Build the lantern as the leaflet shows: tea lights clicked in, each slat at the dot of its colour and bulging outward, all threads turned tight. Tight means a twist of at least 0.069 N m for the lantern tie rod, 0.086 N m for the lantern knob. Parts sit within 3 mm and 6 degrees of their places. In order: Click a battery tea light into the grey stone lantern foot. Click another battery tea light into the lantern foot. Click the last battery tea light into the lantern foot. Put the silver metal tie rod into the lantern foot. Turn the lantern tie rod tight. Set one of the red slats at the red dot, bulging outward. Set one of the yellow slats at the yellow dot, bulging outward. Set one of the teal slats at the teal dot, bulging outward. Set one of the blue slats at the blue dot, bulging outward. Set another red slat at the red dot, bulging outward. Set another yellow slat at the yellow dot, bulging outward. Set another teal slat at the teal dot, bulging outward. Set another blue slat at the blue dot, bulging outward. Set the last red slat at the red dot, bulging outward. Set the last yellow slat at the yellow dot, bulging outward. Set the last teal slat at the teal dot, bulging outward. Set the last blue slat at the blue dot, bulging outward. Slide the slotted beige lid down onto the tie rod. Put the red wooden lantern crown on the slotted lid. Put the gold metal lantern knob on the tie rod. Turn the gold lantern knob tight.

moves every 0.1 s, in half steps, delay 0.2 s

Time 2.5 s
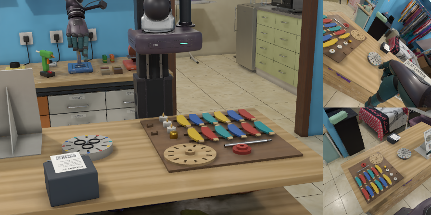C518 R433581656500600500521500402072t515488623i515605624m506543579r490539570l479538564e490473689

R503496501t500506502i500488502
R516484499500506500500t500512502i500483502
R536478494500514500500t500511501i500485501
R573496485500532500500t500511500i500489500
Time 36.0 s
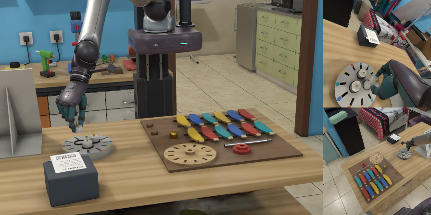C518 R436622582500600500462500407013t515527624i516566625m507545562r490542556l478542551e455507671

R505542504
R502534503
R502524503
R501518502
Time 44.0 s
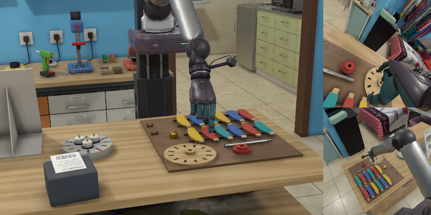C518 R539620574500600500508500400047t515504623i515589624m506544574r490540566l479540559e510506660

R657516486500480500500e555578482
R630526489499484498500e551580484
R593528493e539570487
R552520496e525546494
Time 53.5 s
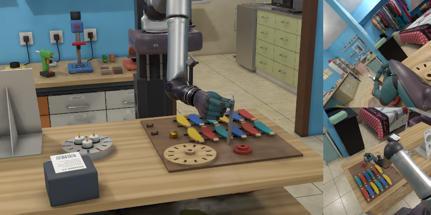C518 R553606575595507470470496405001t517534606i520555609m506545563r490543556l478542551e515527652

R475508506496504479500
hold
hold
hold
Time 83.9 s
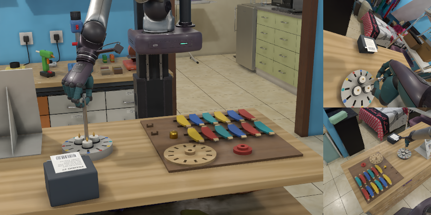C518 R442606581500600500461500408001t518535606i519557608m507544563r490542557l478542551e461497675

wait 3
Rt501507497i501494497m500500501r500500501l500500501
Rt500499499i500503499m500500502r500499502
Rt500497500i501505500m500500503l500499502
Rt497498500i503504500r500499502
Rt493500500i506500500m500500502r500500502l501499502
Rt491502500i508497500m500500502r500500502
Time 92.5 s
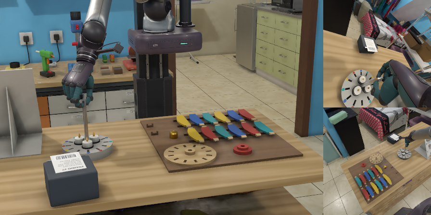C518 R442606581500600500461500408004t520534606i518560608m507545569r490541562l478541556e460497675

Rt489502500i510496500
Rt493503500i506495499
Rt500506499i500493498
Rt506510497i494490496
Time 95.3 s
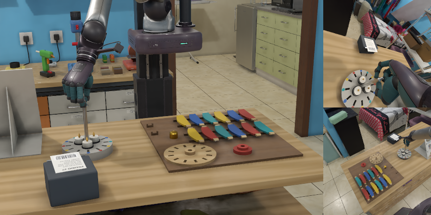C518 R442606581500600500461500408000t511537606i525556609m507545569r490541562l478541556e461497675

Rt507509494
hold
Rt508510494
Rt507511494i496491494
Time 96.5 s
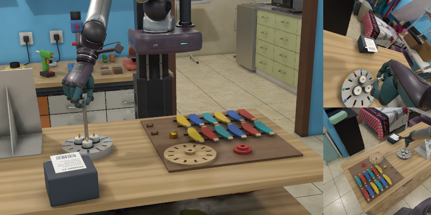C518 R442606581500600500461500408006t520532605i518562608m507545569r490541562l478541556e461497675

Rt494504500i504495500
Rt501507499i498492498
Rt507511497i494489495
Rt508511496i494489495
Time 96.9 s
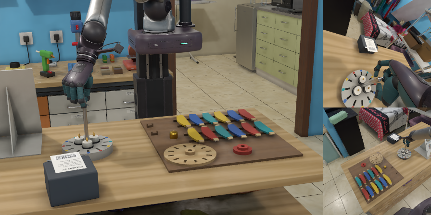C518 R442606581500600500461500408001t508535606i528557608m507545569r490541562l478541556e461497675

Rt508508497i495491495
Rt509508496
Rt508509495i497491494
Rt507509494
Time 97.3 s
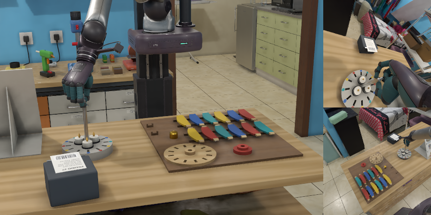C518 R442606581500600500461500408000t511537607i524556609m507545569r490541562l478541556e461497675

Ri498490493
Rt506510493
Rt506511494
Ri498490494
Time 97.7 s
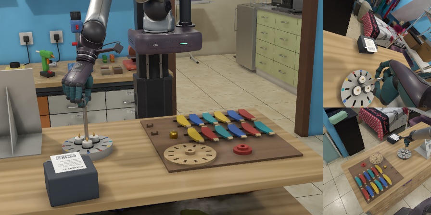C518 R442606581500600500461500408000t516536606i522557609m507545569r490541562l478541556e460497675

hold
Rt502499499i496502499
Rt502497499i498505499
Rt500497499
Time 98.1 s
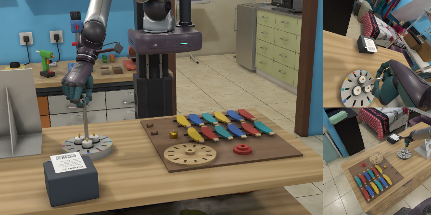C518 R442606581500600500461500408001t519535606i519557609m507545569r490541562l478541556e460497675

Rt496499500i503503500
Rt491500500i508499500
Rt489502500i510496500
Rt492503500i507495500
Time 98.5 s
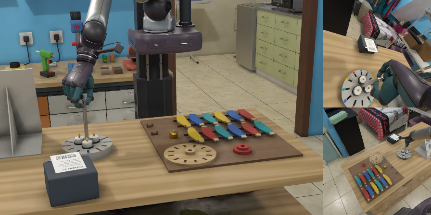C518 R442606581500600500461500408006t517533605i520562608m507545569r490541562l478541556e461497675

Rt499506500i501493499
Rt505509498i495490497
Rt508511496i493489495
Rt508508497
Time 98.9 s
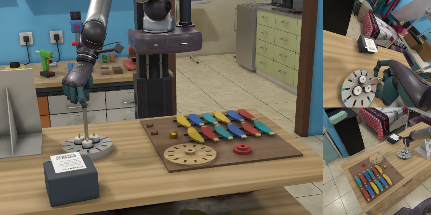C518 R442606581500600500461500408000t509537606i527555607m507545569r490541562l478541556e461497675

Rt508508496i496491495
Rt508509495i498491494
Ri497491493
Rt506510494i495491493
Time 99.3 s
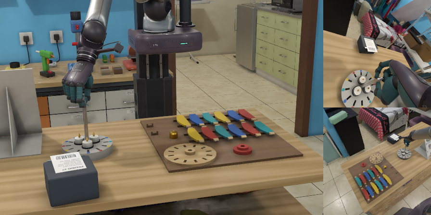C518 R442606581500600500461500408000t514536607i525556609m507545569r490541562l478541556e460497675

Rt506510493
Rt506511494
Rt505511494i499489494
hold
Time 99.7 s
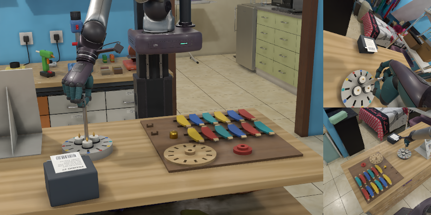C518 R442606581500600500461500408000t517536607i521557609m507545569r490541562l478541556e461497675

Rt501499499i499501499
Rt501498499i499504500
Rt501497499i500505499
Rt498498500i502503500
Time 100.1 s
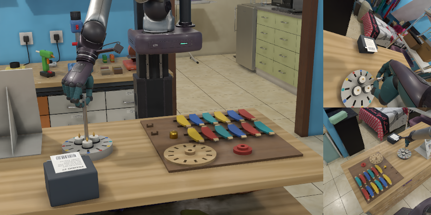C518 R442606581500600500461500408001t520535606i518557608m507545569r490541562l478541556e460497675

Rt493500500i506500500
Rt489501500i509497500
Rt490502500i508496500
Rt495504500i503495499
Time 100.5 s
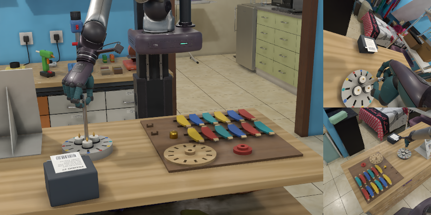C518 R442606581500600500461500408006t517533606i521562608m507545569r490541562l478541556e461497675

Rt502508498i497492497
Rt507512496i494489495
Rt509509497i495491496
hold
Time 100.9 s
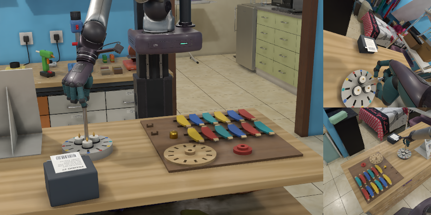C518 R442606581500600500461500408000t509537605i527555607m507545569r490541562l478541556e461497675

Rt508508496i495491495
Rt508509495i495491494
Rt508509494
hold
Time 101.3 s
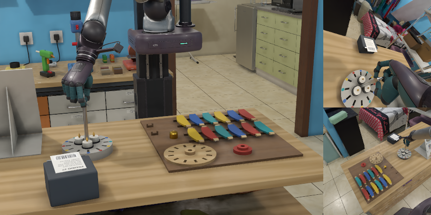C518 R442606581500600500461500408000t512537607i526555608m507545569r490541562l478541556e460497675

Rt507511493
Ri496490494
hold
Rt503500499i496501499
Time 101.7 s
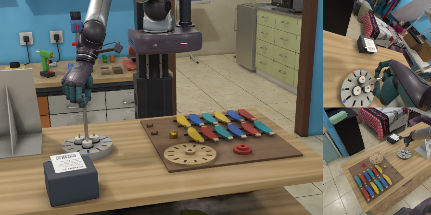C518 R442606581500600500461500408000t516536607i524556608m507545569r490541562l478541556e460497675

Rt502499499i500503500
Rt502497499i500505500
Rt499498499
Rt494499500i504501500
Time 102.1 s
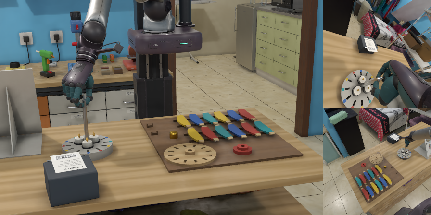C518 R442606581500600500461500408002t520534606i518559608m507545569r490541562l478541556e460497675

Rt490501500i508498499
Rt489502500i509496499
Rt493503500i505496499
Rt500506499i500493498
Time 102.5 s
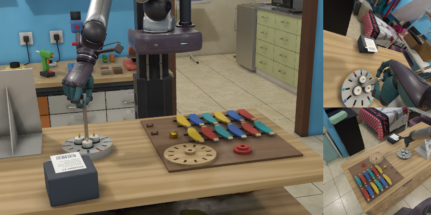C518 R442606581500600500461500408004t513533606i524561608m507545569r490541562l478541556e461497675

Rt506510497i495490496
Rt508512496i494489495
Rt508508497i495491496
Rt508508496
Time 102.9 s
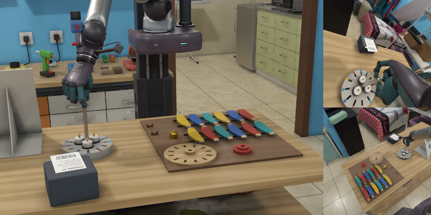C518 R442606581500600500461500408000t510538605i526555607m507545569r490541562l478541556e461497675

Rt508508495
Rt508509495i495491494
Rt508510494
hold
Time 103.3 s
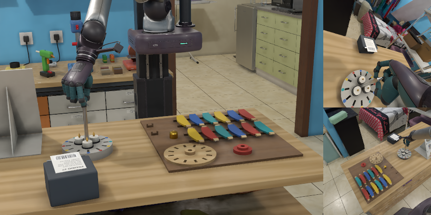C518 R442606581500600500461500408000t513537607i526555608m507545569r490541562l478541556e460497675

Rt508511493i494492494
hold
hold
Rt503499499i497502500
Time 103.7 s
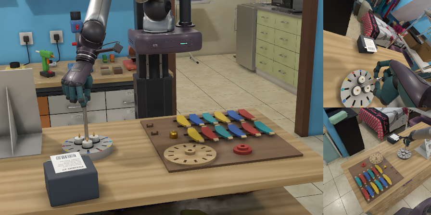C518 R442606581500600500461500408000t515536607i525555608m507545569r490541562l478541556e460497675

Rt502497499i498504500
Rt501497499i498505500
Rt497499500i502503500
Rt492500500i507500500
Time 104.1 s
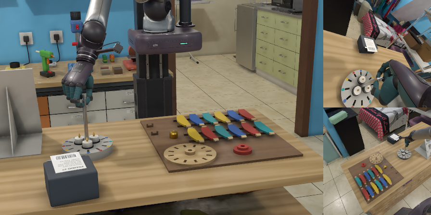C518 R442606581500600500461500408003t520534606i519559608m507545569r490541562l478541556e460497675

Rt489502500i510497499
Rt491502500i507496499
Rt497505500i502494499
Rt504509498i496491497
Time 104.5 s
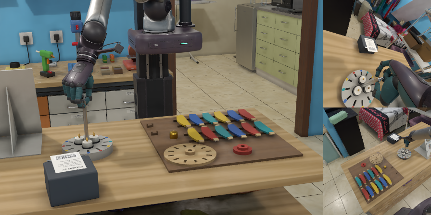C518 R442606581500600500461500408004t513533606i525561608m507545569r490541562l478541556e461497675

Rt507512496i493488495
Rt508508497
Rt508508496i495491495
hold
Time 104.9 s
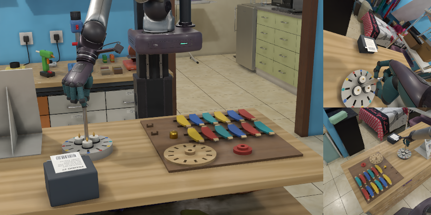C518 R442606581500600500461500408000t510538606i525555608m507545569r490541562l478541556e461497675

Rt507509494i497491494
Rt507510494
Ri497490494
Rt506511494
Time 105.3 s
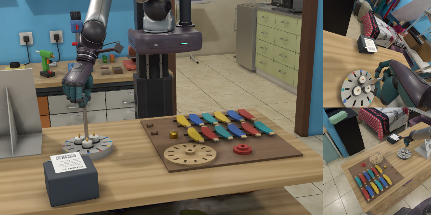C518 R442606581500600500461500408000t514536607i524556609m507545569r490541562l478541556e461497675

Rt505511493
hold
Rt501500499i499500499
Rt501498499i499504500
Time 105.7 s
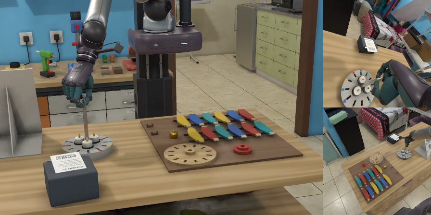C518 R442606581500600500461500408001t519535607i519557609m507545569r490541562l478541556e461497675

Rt501497499i499505500
Rt499498499i501504500
Rt493499500i505501500
Rt489501500i509498499
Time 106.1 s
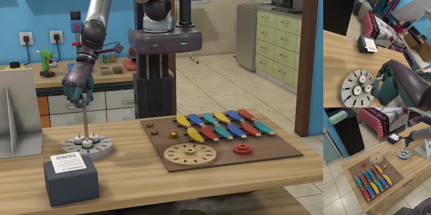C518 R442606581500600500461500408005t520533605i518561608m507545569r490541562l478541556e461497675

Rt489502500i509496499
Rt495504500i505495499
Rt502507499i499492498
Rt507511497i494489496
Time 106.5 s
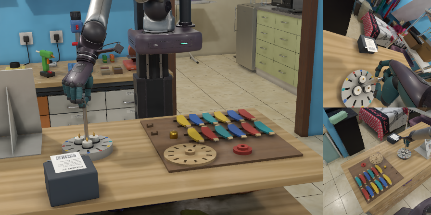C518 R442606581500600500461500408003t509534605i528559608m507545569r490541562l478541556e461497675

Rt507511496i493489495
Rt508508497i495491496
Rt508508496i497491495
Rt507509495i499491495
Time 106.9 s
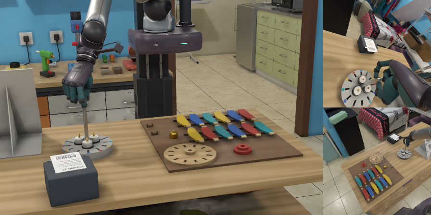C518 R442606581500600500461500408000t510537606i525556608m507545569r490541562l478541556e461497675

Rt506510494i495491493
hold
Rt506511493i497490493
Rt506511493i498490494
